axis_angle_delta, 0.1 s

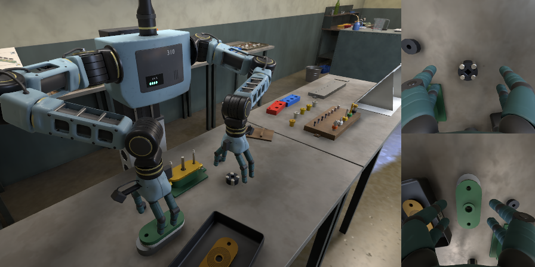R 450 -292 88, 0 0 -100, -100 2 0, 69, tips 19 -43 131, 19 43 131, -19 43 131, -19 -43 131. L 442 20 57, 0 0 -100, 100 -2 0, 106, tips 19 60 132, 19 -61 131, -19 -61 132, -19 61 132. Base. Camera 834 -503 554, -63 60 -49, 70 72 -2

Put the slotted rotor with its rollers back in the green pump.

right position: 0.0 0.0 0.0; gripper: 7.0; thumb: 0.0 0.0 0.0; index: 0.0 0.0 0.0; middle: 0.0 0.0 0.0; ring: 0.0 -0.1 0.0
left position: 0.0 -0.1 -0.3; gripper: 8.7; thumb: 0.0 -1.1 -0.1; index: 0.0 1.1 -0.1; middle: 0.0 1.0 -0.1; ring: 0.0 -1.0 -0.1
base: 0.0 0.0 0.0
